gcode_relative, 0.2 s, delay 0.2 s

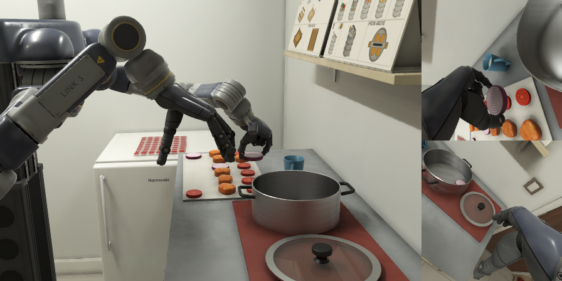R 358 -333 272, 0 0 -100, 99 17 0, 96, tips 15 -12 123, 21 106 124, 4 106 125, -13 107 122, -28 104 102. L 531 137 133, -16 40 -90, -93 -37 0, 38, tips 15 -10 124, 15 -84 126, 6 -44 68, -10 -41 61, -21 -40 55. Base. Camera 358 -1072 490, 4 97 -25, 100 -5 -2

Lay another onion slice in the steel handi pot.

T1 G91 G1 X0.0 Y-0.3 Z-0.1
T2 G91 G1 X20.4 Y-41.8 Z-1.9 A0.0 B-0.1 C-2.7 S24.0
